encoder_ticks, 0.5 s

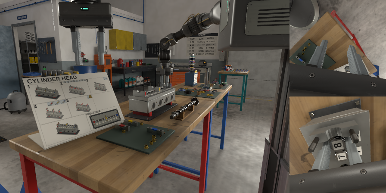R joints 91 69 -122 72 -61 9 21, 438 -650 142, 0 0 -100, -96 27 0, 31. L joints 121 40 -120 124 -69 14 -79, 448 279 335, 0 0 -100, 94 35 0, 42. Torso joints 931. Base. Camera 197 679 343, 27 -94 -21, -96 -28 0
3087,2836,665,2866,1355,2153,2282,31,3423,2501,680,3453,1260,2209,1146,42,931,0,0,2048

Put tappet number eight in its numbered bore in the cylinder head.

3062,2828,666,2855,1379,2157,2283,0,3423,2501,680,3453,1260,2210,1146,42,931,0,0,2048
